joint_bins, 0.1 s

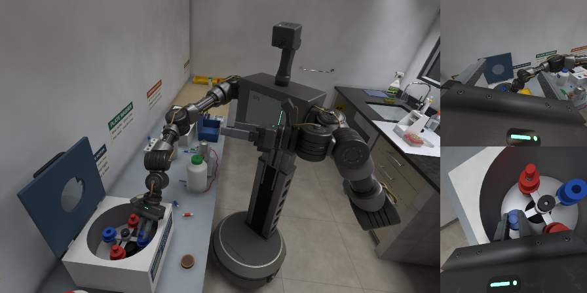R joints 76 4 -92 45 -42 -16 -81, 768 -42 168, 54 24 -81, 40 -92 0, 18. L joints 69 46 -23 115 -56 8 -103, 547 158 643, 41 -91 -7, -87 -37 -32, 110. Torso joints 858. Base. Camera 962 503 940, -61 -57 -56, -71 70 7

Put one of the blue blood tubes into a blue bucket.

128 128 128 128 128 128 128 69 128 128 128 128 128 128 128 255 128 128 128 128
